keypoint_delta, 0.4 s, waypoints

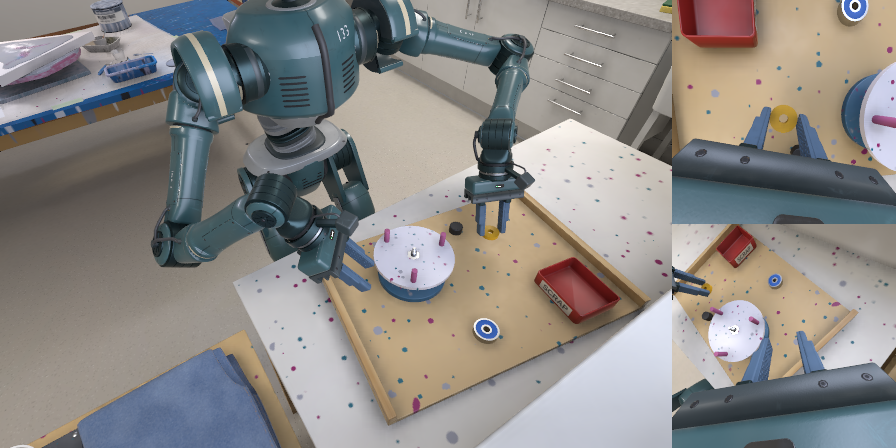R 14 522 390, 61 79 -4, -19 9 -98, 36. L 306 642 590, 4 93 -37, -99 0 -12, 37. Base. Camera 722, -5 72 70, 100 6 0

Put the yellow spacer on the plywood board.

R598519540462525501466519499 L498550500515500500493500500 B499500500
